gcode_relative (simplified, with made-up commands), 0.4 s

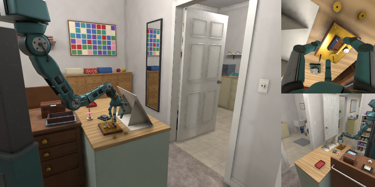R 520 -189 94, 0 0 -100, -69 73 0, 77, tips 0 -32 155, 47 27 153, -47 27 153. Base. Camera -525 -694 545, 93 29 -23, 30 -96 1

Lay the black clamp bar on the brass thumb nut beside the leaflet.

G91 G1 X0.1 Y-0.1 Z-16.8 A0.0 B0.0 C0.0 S69.1
M100 (thumb) 0.0 10.3 -1.3
